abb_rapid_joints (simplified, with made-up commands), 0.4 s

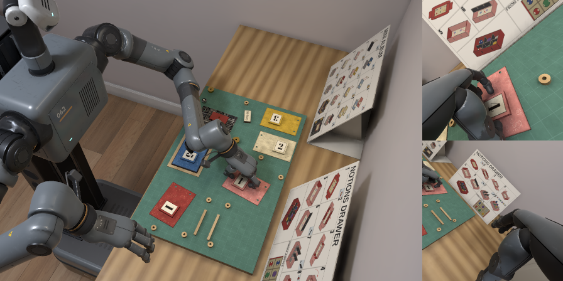R joints 5 75 28 119 -95 90 -169, 439 -302 305, -1 0 -100, 97 25 0, 96, tips 17 -13 122, 29 106 123, 6 107 125, -18 107 121. L joints 35 41 -52 106 20 -75 63, 597 113 25, -1 2 -100, -100 -2 1, 33, tips 17 -13 110, 27 -80 112, 6 -44 75, -13 -40 66. Torso joints 639. Base. Camera 760 -568 1205, -22 55 -81, 93 38 0
T_ROB_R: MoveAbsJ [5.3,75.3,27.9,118.9,-95.2,89.8,-168.9], v10, fine, tool0;
T_ROB_R: g_MoveTo 96.0;
T_ROB_R: Set_thumb [16.9,-12.7,121.9];
T_ROB_R: Set_index [29.1,106.0,123.5];
T_ROB_R: Set_middle [5.6,107.0,124.6];
T_ROB_R: Set_ring [-18.0,106.8,121.1];
T_ROB_L: MoveAbsJ [34.7,41.0,-51.7,106.2,19.8,-75.4,62.9], v10, fine, tool0;
T_ROB_L: g_MoveTo 32.7;
T_ROB_L: Set_thumb [16.9,-12.8,110.4];
T_ROB_L: Set_index [27.0,-80.3,111.7];
T_ROB_L: Set_middle [5.6,-43.7,74.9];
T_ROB_L: Set_ring [-13.1,-40.2,66.4];
Set_torso [639.4];
Set_base [0.0,0.0,0.0];

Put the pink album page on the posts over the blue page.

T_ROB_R: MoveAbsJ [5.4,75.4,27.8,118.8,-95.2,89.8,-168.9], v10, fine, tool0;
T_ROB_R: Set_thumb [16.8,-12.7,121.9];
T_ROB_L: MoveAbsJ [34.3,40.9,-51.9,105.6,19.4,-74.7,62.9], v20, fine, tool0;
T_ROB_L: g_MoveTo 26.9;
T_ROB_L: Set_thumb [17.4,-17.6,108.7];
T_ROB_L: Set_index [26.8,-74.6,109.8];
T_ROB_L: Set_middle [5.6,-43.9,73.4];
T_ROB_L: Set_ring [-13.3,-40.3,65.7];
